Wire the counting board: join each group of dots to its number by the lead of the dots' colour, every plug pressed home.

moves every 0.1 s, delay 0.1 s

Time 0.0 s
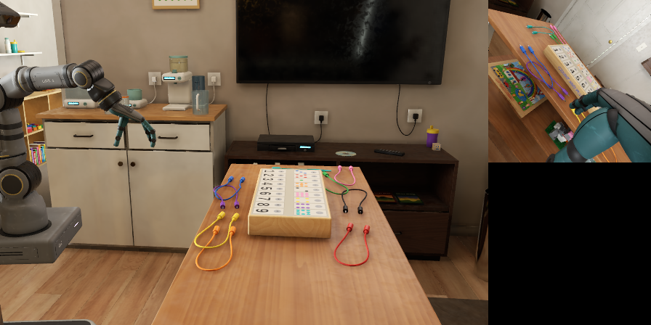C515 R423569557500600500600500504080t513490603i518589604m503590605e325538579

hold
R501499500
R501495500e500495500
R501490500e500490500
R500483500e500483500
R500478499e500478500
R500472499e500474500
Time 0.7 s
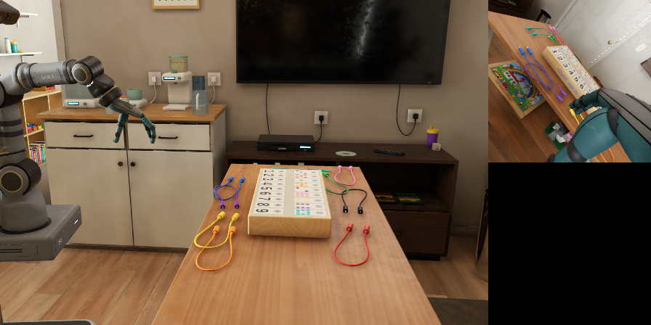C515 R423565557500600500600500504080t513490603i518589604m503590605e325534580

R501467499e501472500
R501466500e502471500
R501468500e501471500
R501471500e500471500
R500472500e500471500
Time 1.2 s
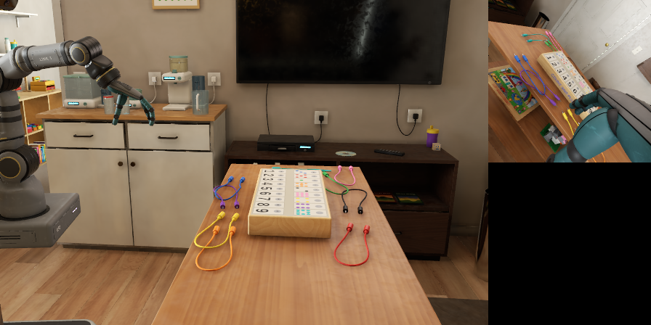C515 R423552557500600500600500504080t513490603i518589604m503590605e326523580

R500472500e500471500
R500471500e500471500
R501472499e500471500
R501471499e500471500
R501470499e500471500
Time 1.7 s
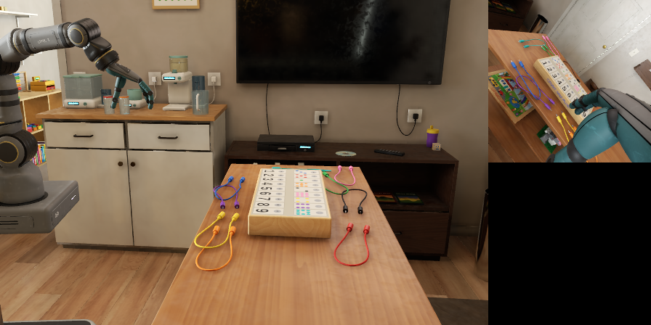C515 R423542557500600500600500504080t513490603i518589604m503590605e326513580

R501471500e500471500
R500471500e500471500
R500472500e500471500
R500471500e500471500
R501471500e500471500
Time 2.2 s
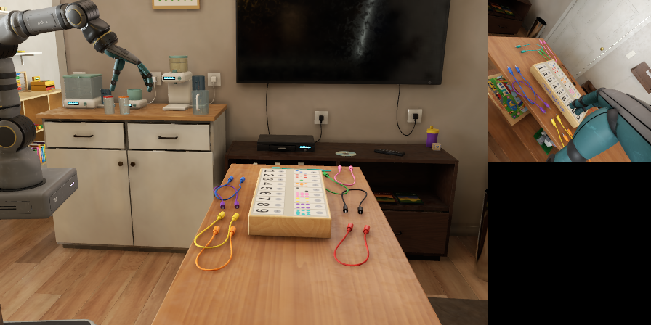C515 R423530557500600500600500504080t513490603i518589604m503590605e326502580

R501472499e500471500
R501471499e500471500
R501472499e500471500
R501471500e500471500
R501471500e500471500
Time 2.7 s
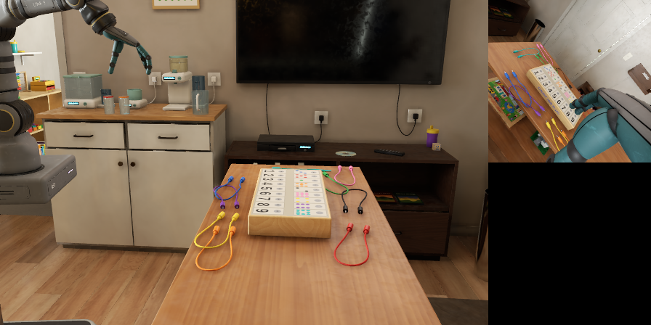C515 R423518557500600500600500504080t513490603i518589604m503590605e326488580

R501472500e500471500
R500475499e499471500
R500479499e498473500
R500485499e499480500
R501491500
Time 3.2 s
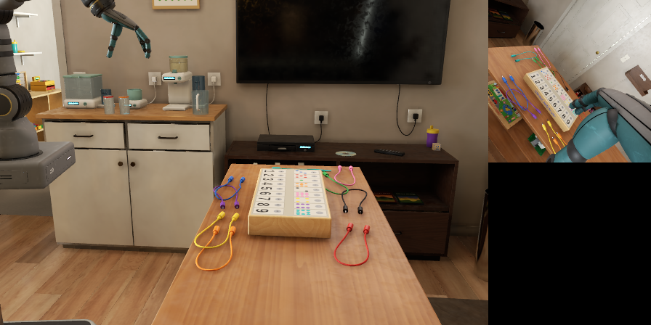C515 R423509557500600500600500504080t513490603i518589604m503590605e326479580

hold
hold
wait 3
Ri498500500m500490501
Ri497500500m500463490
Ri496500500m501451469
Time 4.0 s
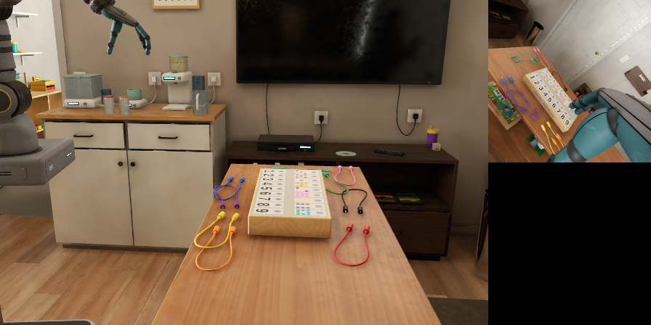C515 R423507557500600500600500504080t513490603i517589604m503587606e325476580

Ri497500500m502463462
Rm501483471
Ri499500500
Rm500498494
Rm500500496
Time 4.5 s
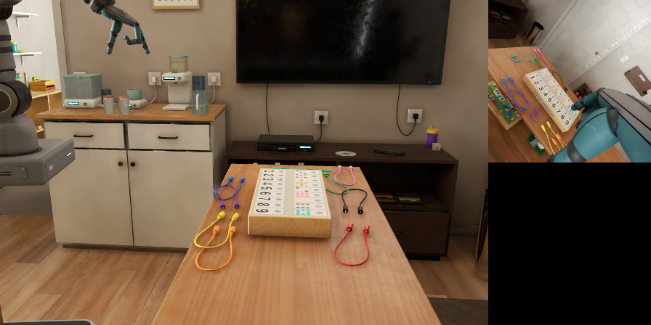C515 R423507557500600500600500504061t513490603i513589604m505537567e325476580

R501505500499502500500t500505501i500496501
R503515501497506500500t500510501i500490501
R506527502495511500500t500512501i500489501
R508538504493516500500t500513500i500488500
R510545504491519501500t500512500i500487500
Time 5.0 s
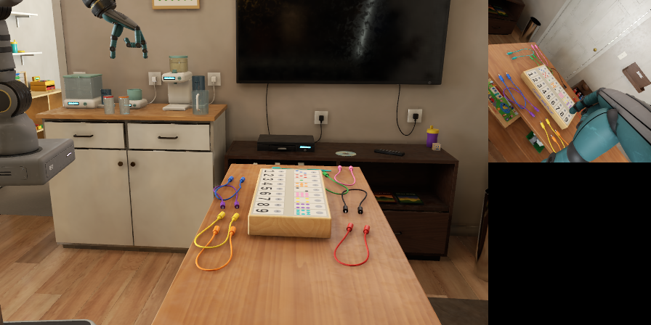C515 R424511557500600498600500499047t513498605i513579605m505537563e324476580

R511549505490521501500t500512500i500487500
R512551505490522502500t500513500i500488500
R512551505490522502500t500502500i500498500
R512552505490522503500t500507499i500493499m500500498
R512552505491522503500t500499500i500496500m501500500
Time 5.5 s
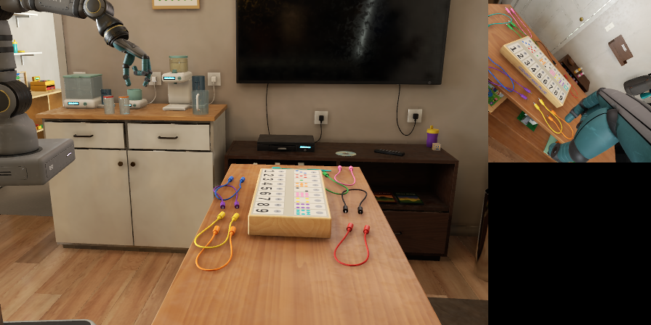C515 R428530558495599486596500471022t513515605i513563605m505537563e327476582

R512552504491522504500t500503500
R512552504491522504500t500502500
R512552504491522505500t501512498i501490498m500500498
R512552504492522505500t500502500i499500500m499500500
R512550503492521506500
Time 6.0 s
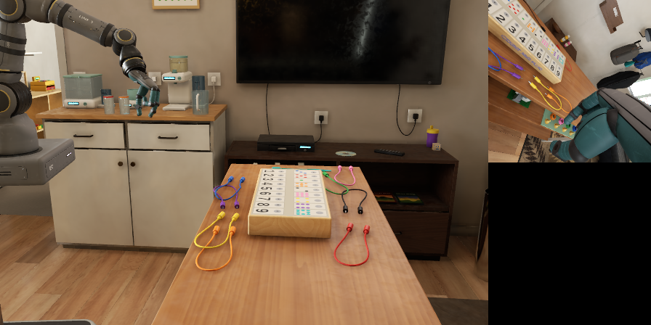C515 R432551560483596476583501444014t513520604i513557605m506537562e343478583

R511547503493520506500i499505501m500500501
R510542503494518506500
R508537502495516505500
R507532502496513504500
R506526501497511503500
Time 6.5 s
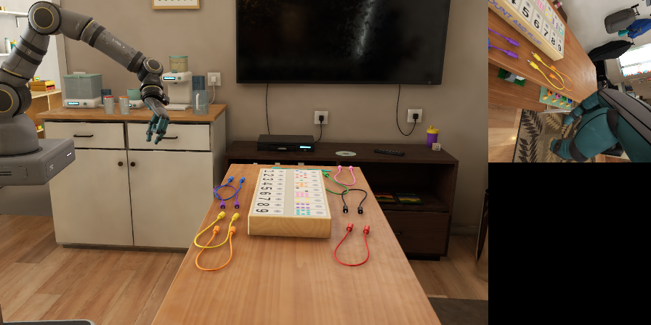C515 R435569562469591474565501424016t513519604i513559605m505537562e363487586

R504520501498508503500
hold
hold
hold
hold
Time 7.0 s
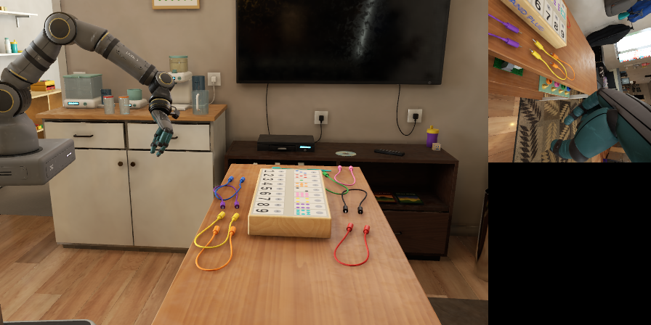C515 R437577562462589475556500417016t513519604i513559605m505537562e370493588

hold
hold
R501499499
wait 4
B502502499
B507507498
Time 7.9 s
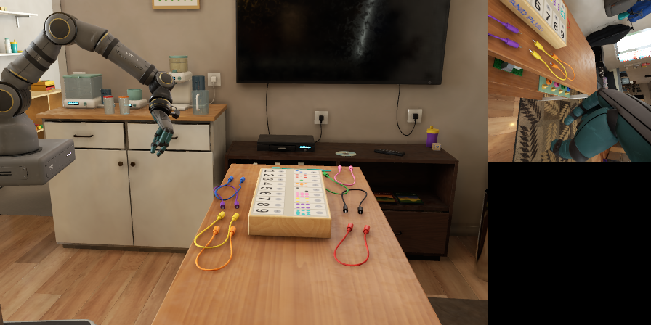C515 R437577562463589475556500417016t513519604i513559605m505537562e371493588

B514514497
B520520496
B525525495
R501500500 B530530493
B536535492
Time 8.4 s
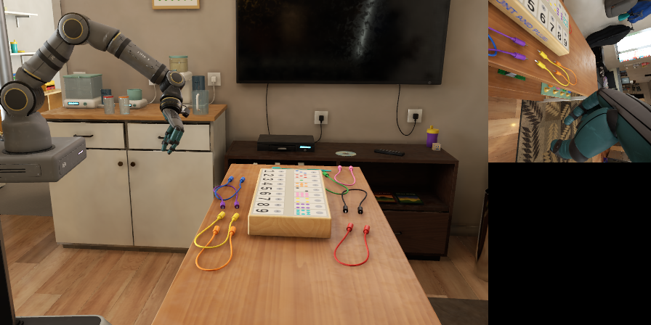C515 R445576569462589476555500416016t513519604i513559605m505537562e378493595

B541540491
B545544491
B548547490
B551549489
B553551488
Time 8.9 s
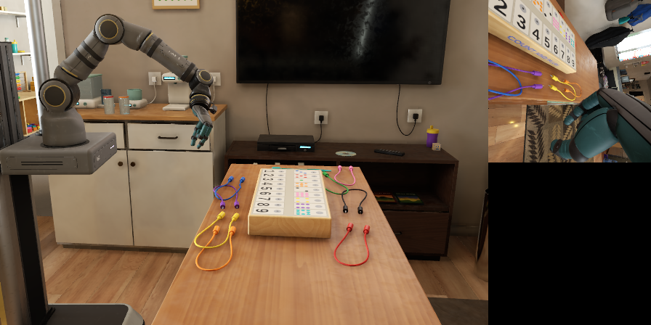C515 R465576587462589477552500415016t513519604i513559605m505537562e398493613

B555553488
B556555488
B556555488
B555554488
B553552488
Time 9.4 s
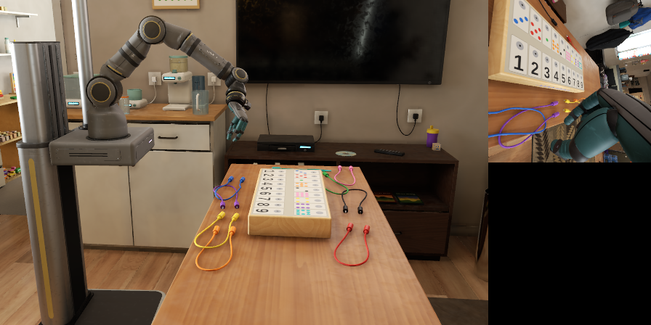C515 R492577608461589478548500413016t513519604i513559605m505537562e425493637

B551550488
B549548489
B546545490
B542541491
B537536492
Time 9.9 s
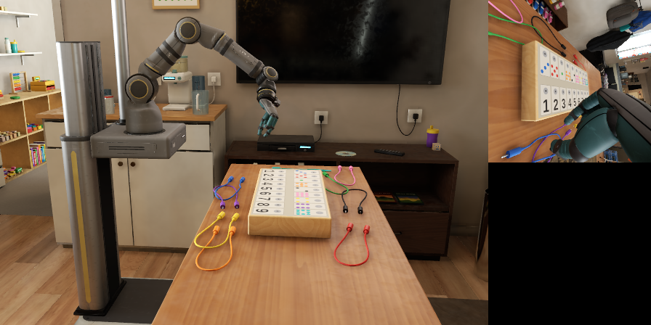C515 R517577626460589480545500411016t513519604i513559605m505537562e452493658

B533532493
B527527494
B522521495
B515515496
B510509498
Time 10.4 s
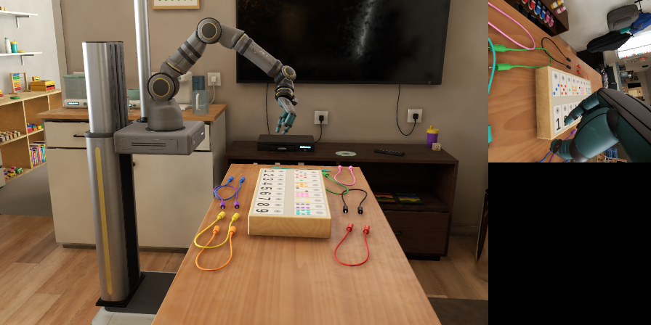C515 R532577636459589481543500410016t513519604i513559605m505537562e469493671

hold
hold
hold
hold
hold
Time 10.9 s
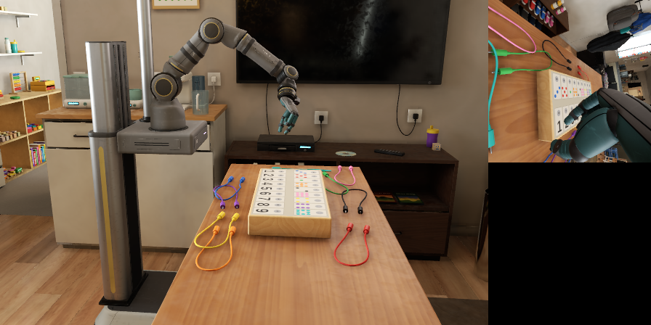C515 R533577637459589481543500410016t513519604i513559605m505537562e471493673

R503507501499504502500
R506515501498509504500
R511525502498515506500
R514531503497518508500
R515535504497520509500
R514537504498520509500
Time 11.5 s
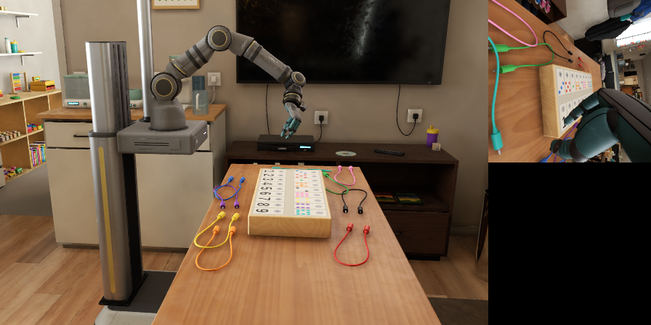C515 R536582638452587485531500405016t513519604i513559605m505537562e479502673

R512539504498520508500
R508539503499518507500
R500539502499514506500
R493536501500509504500
R487531500500505502500
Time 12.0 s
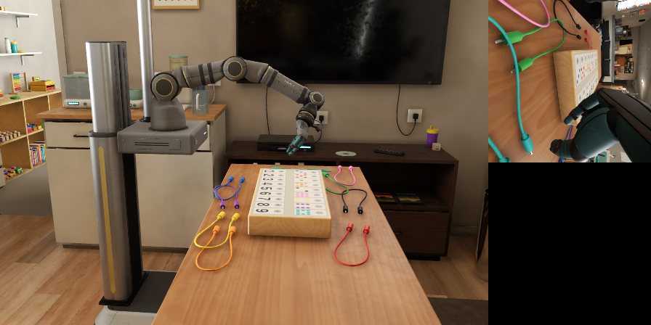C515 R540598640440580497505500400016t513519604i513559605m505537562e491528672

R486524500
R489515500
hold
hold
hold
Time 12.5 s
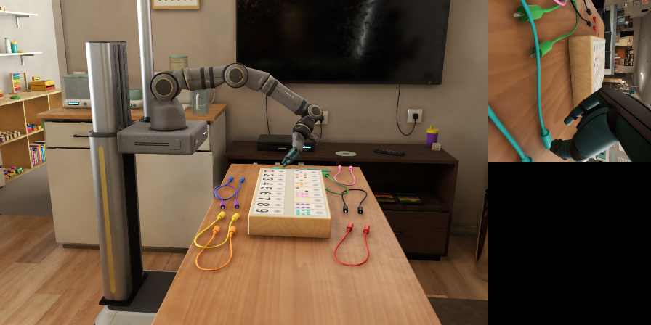C515 R535607640438579500501500400016t513519604i513559605m505537562e492532672

hold
R495506501500499500500
R490511502500498500500
R487514503
R487512502500498500500
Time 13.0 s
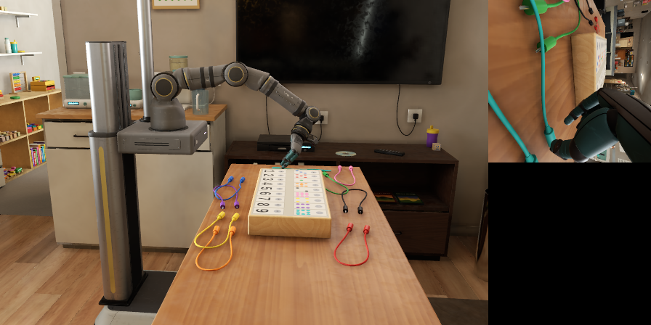C515 R533609641438579499502500400016t513519604i513559605m505537562e492531672

R491508501
hold
hold
R500500500
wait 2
R499501500
R498503500
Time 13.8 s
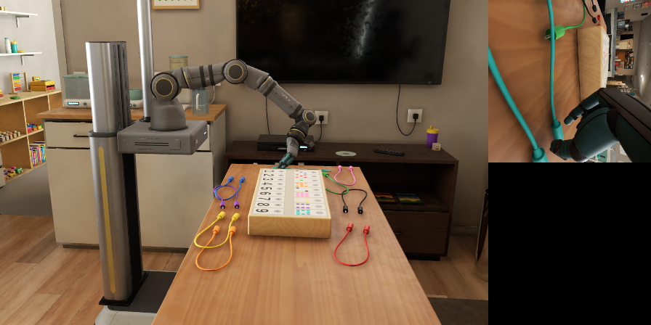C515 R531612641439579498503500400016t513519604i513559605m505537562e492529673

R497505500
R497506499
R498505499
R499504499
R500503500
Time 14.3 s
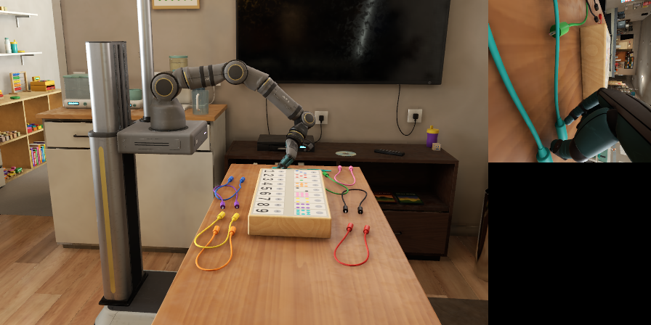C515 R530614641439579498503500400016t513519604i513559605m505537562e492529673

R500503500
R500503500
R500500499
Rt501500500
hold
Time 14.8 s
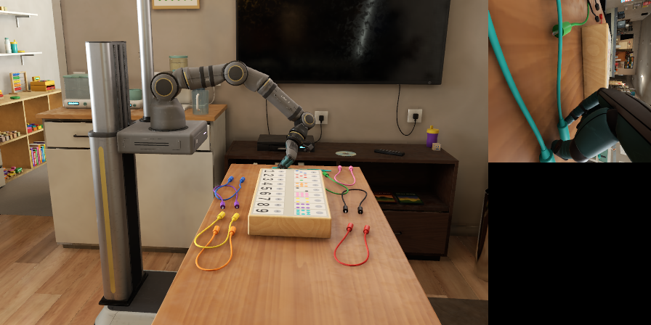C515 R530614641439579498503500400016t512519604i512559605m505537562e492530673

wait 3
R499500500t501503500i500497500
Rt500505500i500495500
Ri500494500
Rt501504500i501494500
Rt501504500i501494500
R500500500i501493500
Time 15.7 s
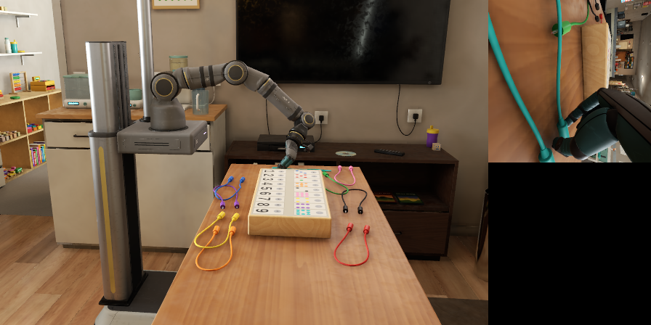C515 R530614641439579498503500400009t512524604i512554606m505537562e492530673

Rt500504500i501493499
Rt500504500i501492499
Rt500500499i501494499
Rt501507498i502490497m500500499
Rt501514495i503484493m500500497
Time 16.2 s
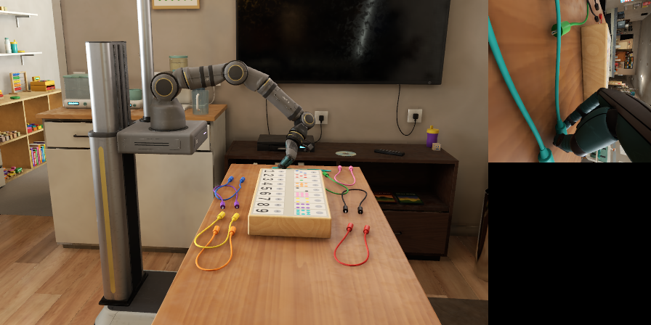C515 R530614641439579498503500400004t513526604i513549606m505537562e492530673

Rt502519493i504480491
Ri503482492m500500497
Rt502516495i503485494m500500497
R500500500t502518494i503483493
R501499500t502519493i502482492m500500497
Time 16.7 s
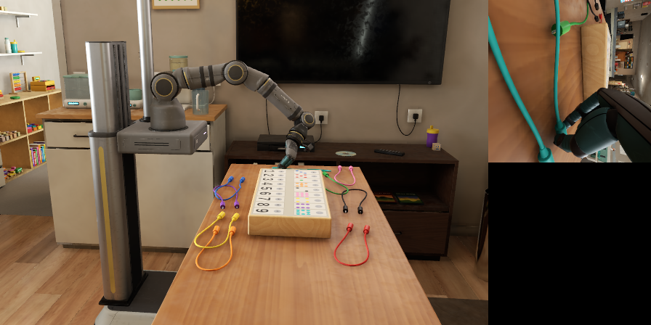C515 R530614641438579498503500400002t512528604i515547606m505537558e492530673

R501496500t503518493
R500490499m500500498
R499485499t503513496i502487495m500500498
R499487499t502508498i501491497m500500498
Rm500500498
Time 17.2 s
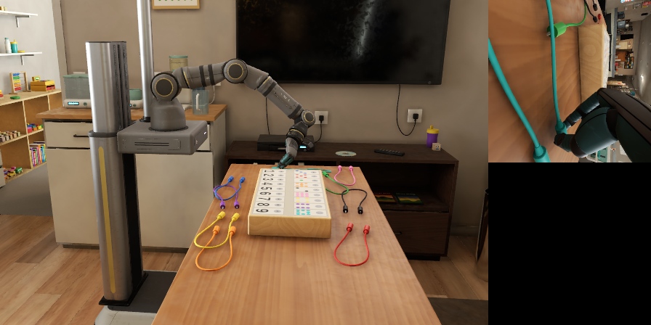C515 R530611641439579498503500400002t513528604i514548606m506537555e491527673

Rm500501498
hold
hold
R500484500t502513496i502488496
R500468500500500499500t502515495i502486495
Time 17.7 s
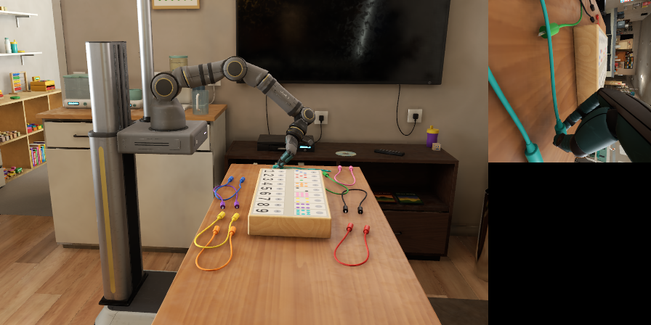C515 R530610641439579498503500400003t513527604i513548606m506538552e491526673

R499449500500500496500t502516495i503485494
R498438501500501493500
R496430501501501490500t502519493i503481492
R496427502501501487500t503521491i503478490
R495426502501501486500t504524490i503475488
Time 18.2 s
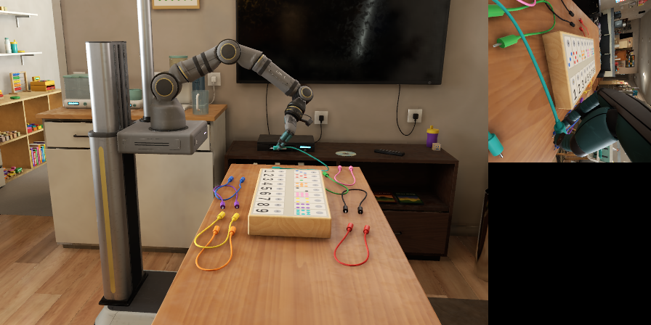C515 R529589642445584498503500400002t513528604i516547606m506538552e485511674

R495426503500502486500t505527488i503473485
R495426503500502486500t505529486i506470483
R495426503500502486500t506531484i507470482
R495426503500501486500
R494427503500501486500
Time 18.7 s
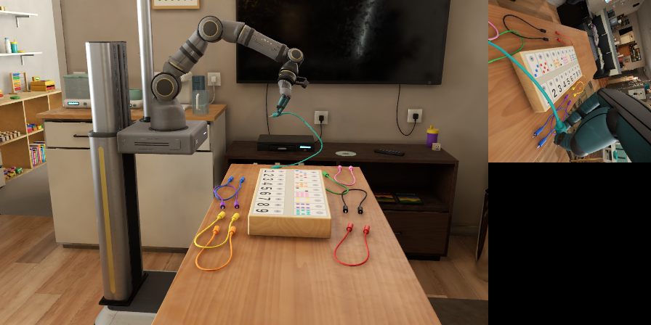C515 R528560643463593500501500400001t513528604i513547606m506538552e470492675

R495427503500501486500
R495427502500501485500
R495427502500501485500t504530485
R495429502500501486500t503527487i506472485
R495434499500501487500t501520492i504479490
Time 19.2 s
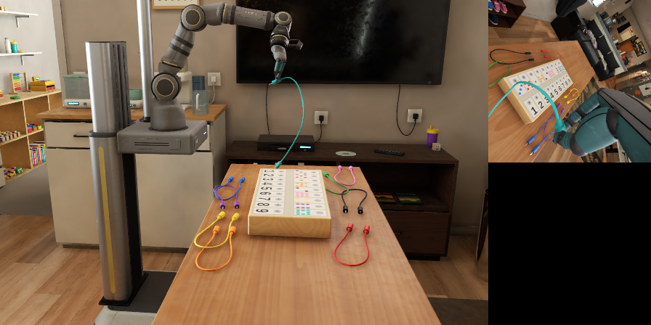C515 R527531644483599500500500400001t514528604i513547606m506538552e455482675

R495440495500502488500t501516494i503483493
R494448489500502490500t501515495i503485494
R494456484500501491500
R493471478
R493484472500501497500
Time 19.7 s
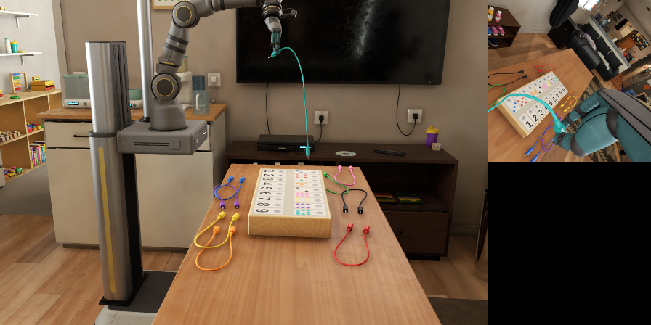C515 R525509641499600501498501400002t513528604i516548606m506538552e448479674

R493495466
R493499461
R492500455499501500500
R490500450499502500500
R489500445t503515494i500484493
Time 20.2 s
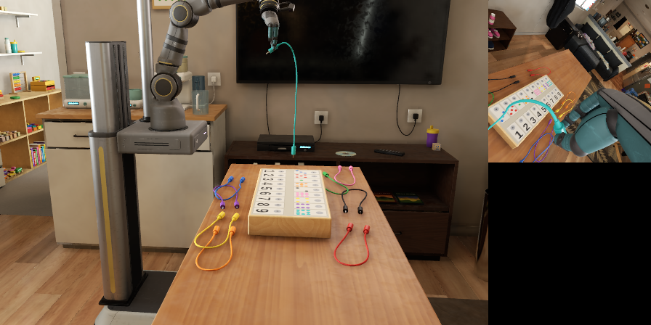C515 R522506627500600500497500400002t513528604i516548606m506538552e446479672

R488500441500502500500
R488500441500502500500
R489500443t503516495i503485494
R490500448
R491500453499501500500
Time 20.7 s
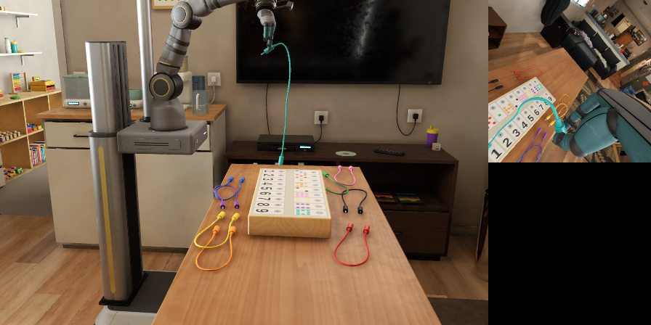C515 R517506603500600501494501400002t515528604i514548606m506538552e451481666

R492500459
R493500464
R494500470500501500500
R495500475
R496500480
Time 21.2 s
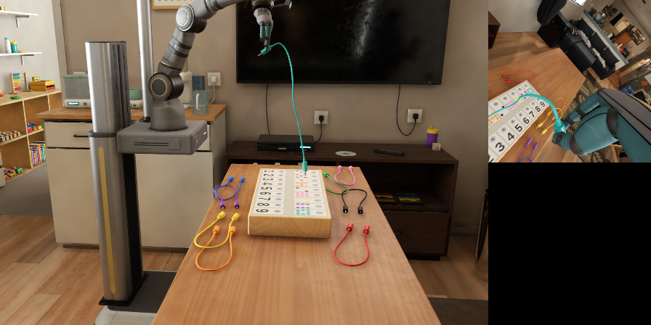C515 R515506589500600500493500400002t515528604i515548606m506538552e454483661

R498500485
R499499491
hold
hold
hold
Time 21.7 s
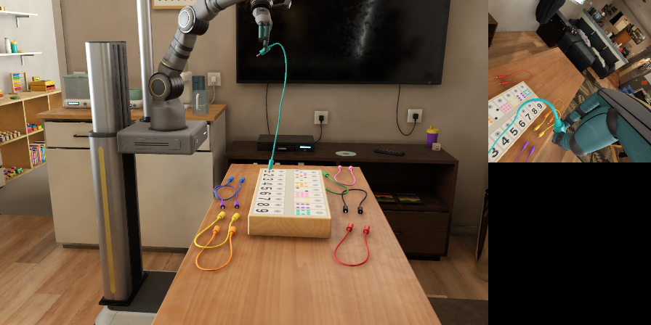C515 R514506585500600500492500400002t515528604i515548606m506538552e456485658

R500500500
hold
hold
hold
hold
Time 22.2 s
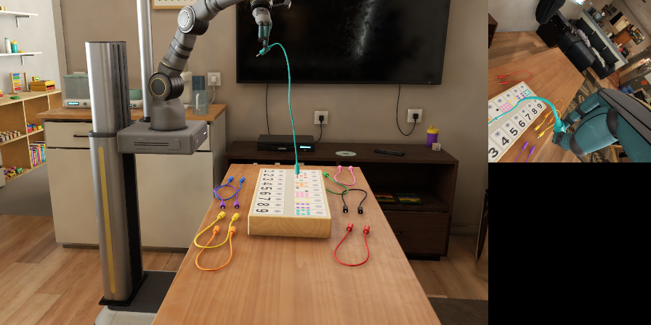C515 R514506585500600500492500400002t515528604i515548606m506538552e456485658

hold
hold
hold
hold
hold
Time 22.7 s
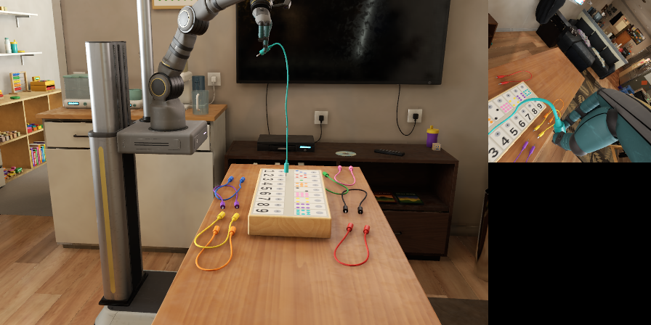C515 R514506585500600500492500400002t515528604i515548606m506538552e456485658

hold
hold
hold
hold
hold
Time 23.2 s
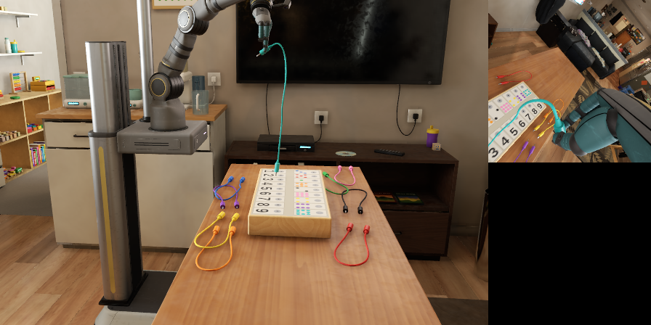C515 R514506585500600500492500400002t515528604i515548606m506538552e456485658

hold
hold
hold
hold
hold
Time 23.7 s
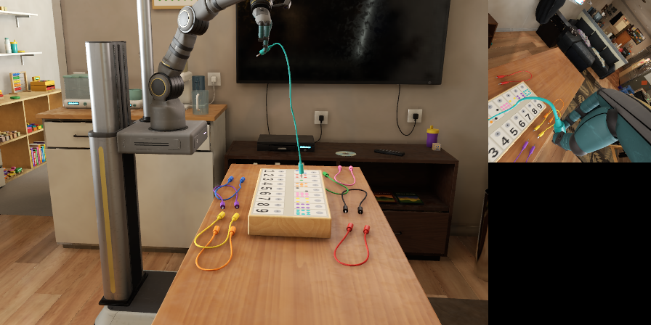C515 R514506585500600500492500400002t515528604i515548606m506538552e456485658

hold
hold
R499507496499500495500
R498514492499500490500
R496524487499501484500
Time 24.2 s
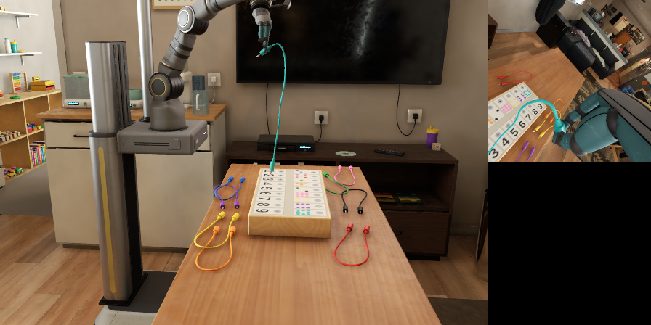C515 R514507584502600500493500400002t515528604i515548606m506538552e455485658

R495531483499501480500
R496538475498501477500t501517494i501483493
R498542466498500476500t501520492i502480491
R500543455498500476500t502523490i504477489
R501543447498501477500t502526488i505475487
